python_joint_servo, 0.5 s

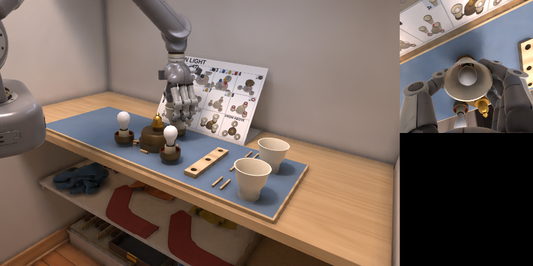R joints -43 48 -32 92 12 57 82, 629 197 107, 2 -5 -100, -10 -99 5, 68, tips 0 -45 175, 30 35 177, 0 46 178, -30 36 178. Torso joints 791. Base. Camera 77 -646 440, 57 73 -38, 80 -60 6
arm.servo_j([-0.754, 0.835, -0.563, 1.598, 0.211, 0.991, 1.428])
arm.gripper.move(0.068)
arm.move_thumb(0.000, -0.045, 0.175)
arm.move_index(0.030, 0.035, 0.177)
arm.move_middle(0.000, 0.046, 0.178)
arm.move_ring(-0.030, 0.036, 0.178)
torso.move(0.791)
base.move(0.000, 0.000, 0.000)

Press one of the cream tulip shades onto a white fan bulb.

arm.servo_j([-0.734, 0.851, -0.555, 1.564, 0.197, 1.037, 1.410])
arm.gripper.move(0.053)
arm.move_thumb(0.000, -0.017, 0.168)
arm.move_index(0.030, 0.022, 0.174)
arm.move_middle(0.000, 0.023, 0.175)
arm.move_ring(-0.030, 0.021, 0.174)
